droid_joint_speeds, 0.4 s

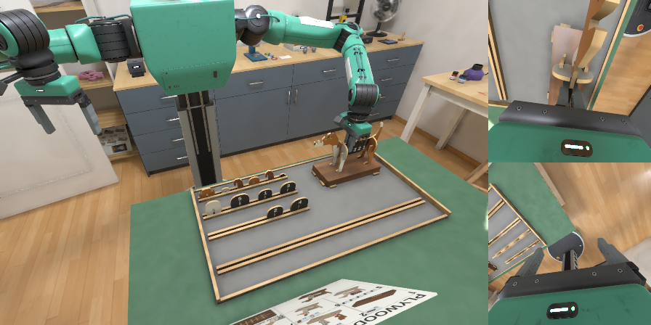R joints 99 74 -83 127 -78 101 -103, 427 -348 391, -1 0 -100, -39 -92 0, 110. L joints 35 79 -53 109 75 -77 -61, 462 484 135, 0 0 -100, -100 0 0, 6. Torso joints 761. Base. Camera 1040 -106 687, -74 23 -64, 32 95 -3

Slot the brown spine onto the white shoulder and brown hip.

[0.00, 0.00, 0.00, 0.00, 0.00, 0.00, 0.00, 0.00, 0.00, -0.01, 0.00, 0.00, 0.00, 0.00, 0.00, 0.81, 0.000, 0.000, 0.000, 0.000]
